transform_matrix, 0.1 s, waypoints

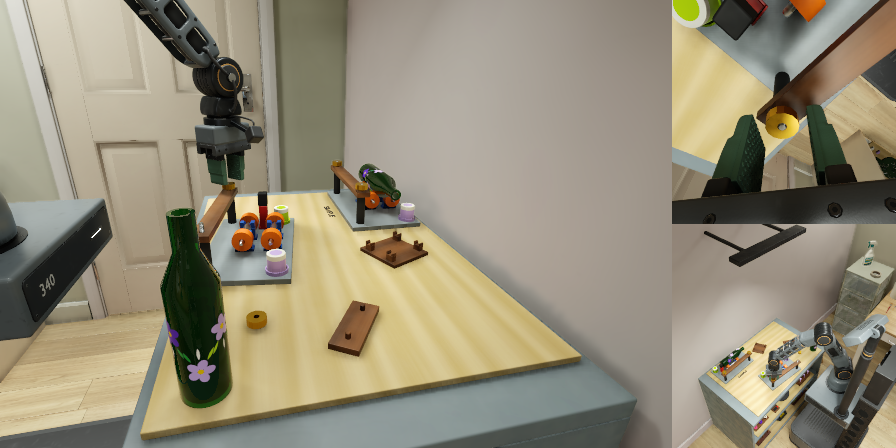R 396 244 125, 0 0 -100, -68 -73 0, 36. Base. Camera 444 -528 317, 21 90 -37, 97 -22 1
matrix: 0.729 -0.684 -0.001 0.396 -0.684 -0.729 0.001 0.244 -0.002 0.000 -1.000 0.125; gripper: 0.036
base: 0.000 0.000 0.000

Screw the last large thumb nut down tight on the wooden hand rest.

matrix: 0.737 -0.675 -0.003 0.401 -0.675 -0.737 0.001 0.228 -0.003 0.001 -1.000 0.136; gripper: 0.041
base: -0.001 0.000 0.000
